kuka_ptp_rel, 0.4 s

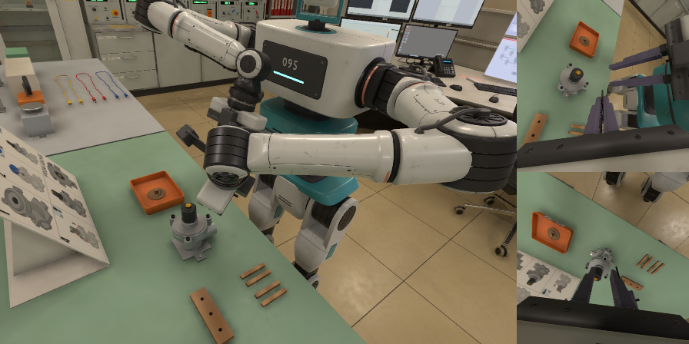R joints 108 10 -99 121 -96 84 -83, 360 2 206, 34 -2 -94, -22 97 -11, 35. L joints 98 41 -104 94 -45 75 -24, 392 81 209, -40 -49 -78, -80 -22 55, 4. Torso joints 398. Base. Camera 702 468 612, -59 -57 -57, -73 67 8

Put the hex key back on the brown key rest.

R: PTP_REL {A1 6.31, A2 -12.86, A3 -1.51, A4 4.33, A5 -10.57, A6 2.75, A7 1.48}
R: GRIP(25.1)
L: PTP_REL {A1 -0.09, A2 0.04, A3 -0.09, A4 -0.07, A5 0.03, A6 0.01, A7 0.27}
L: GRIP(0.0)
